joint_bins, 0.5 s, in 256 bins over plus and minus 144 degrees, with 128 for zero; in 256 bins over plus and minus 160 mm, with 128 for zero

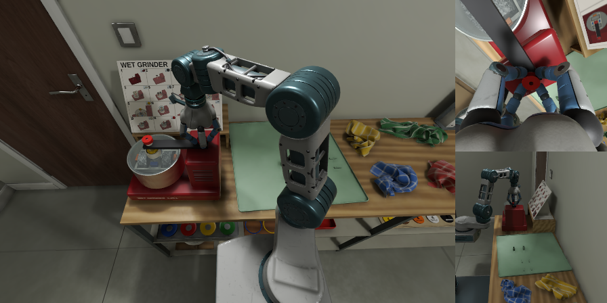R joints 13 -63 13 92 0 75 127, 468 252 269, 0 0 -100, 22 -98 0, 30, tips 0 -24 157, 24 0 157, 0 25 157, -25 0 157. Torso joints 590. Base. Camera 15 163 775, 62 0 -79, -1 -100 0

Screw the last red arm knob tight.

128 128 128 128 128 128 128 67 128 114 132 147 128 134 127 146 134 110 128 134 128 128 128 128
